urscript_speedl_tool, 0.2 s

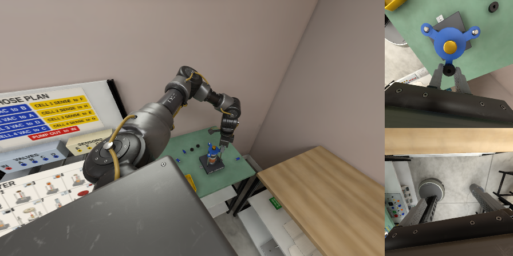R 571 315 -269, 0 100 0, 56 0 -83, 110. L 182 604 509, 0 100 0, 31 0 95, 26. Head 56 41. Camera 1635, 0 65 76, 100 0 0

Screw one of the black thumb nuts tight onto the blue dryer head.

speedl(in_tool([0.000, 0.000, 0.000, 0.00, 0.00, 0.00]), a=5) # right
rq_move(0) # right
speedl(in_tool([0.001, 0.003, 0.001, 0.02, 0.00, 2.18]), a=5) # left
rq_move(255) # left
set_head([0.00, 0.00])
